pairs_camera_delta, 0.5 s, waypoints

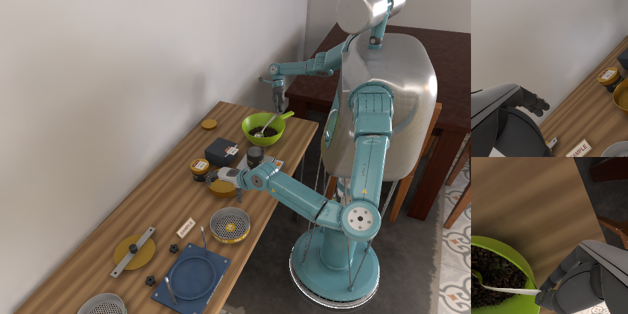R 217 -233 1754, -7 84 -53, 28 53 80, 0, tips 16 40 124, 16 55 126, 6 44 67. L -34 111 1144, -19 63 76, 82 53 -23, 96, tips 15 12 123, 21 -106 124, 4 -106 125. Base. Camera 1076, -6 -76 -65

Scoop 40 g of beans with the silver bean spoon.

R: position x=+0 y=+0 z=+0 rotation rx=+0.2 ry=-0.2 rz=+0.1 grip=+1 thumb thumb_x=+1 thumb_y=+4 thumb_z=-1 index index_x=+1 index_y=-5 index_z=-2 middle middle_x=+0 middle_y=+0 middle_z=+0 | L: position x=+0 y=+1 z=-1 | base forward=+0 left=+1 turn_left=+0.0
